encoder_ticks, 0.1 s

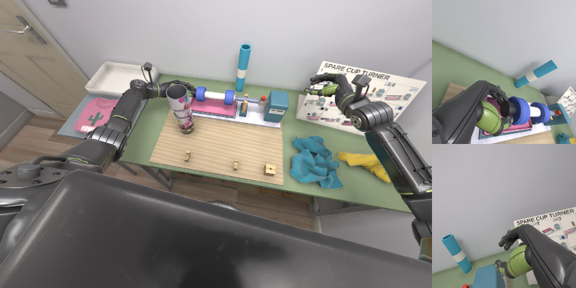R joints 33 48 -36 99 36 -30 81, 616 -209 991, 44 71 -55, 89 -41 19, 29, tips 15 25 125, 24 68 126, 6 69 125, -10 41 66, -21 39 59. L joints 35 30 -13 46 101 -63 8, 598 262 863, -1 -97 -25, -95 -7 31, 29, tips 16 -26 124, 23 -71 125, 5 -70 125, -10 -40 60, -21 -40 54. Torso joints 448. Base. Head 14 62. Camera 86 16 1398, 46 12 -88, 25 -97 0
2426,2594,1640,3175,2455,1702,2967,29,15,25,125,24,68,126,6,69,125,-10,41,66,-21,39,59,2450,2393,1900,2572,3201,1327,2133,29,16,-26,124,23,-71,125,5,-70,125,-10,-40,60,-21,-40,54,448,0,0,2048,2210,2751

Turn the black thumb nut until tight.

2425,2595,1640,3175,2455,1702,2967,29,15,25,125,24,68,126,6,69,125,-10,41,66,-21,39,60,2451,2392,1900,2572,3201,1329,2131,14,18,-53,115,22,-56,122,6,-57,120,-10,-41,57,-21,-40,53,448,0,0,2048,2209,2749
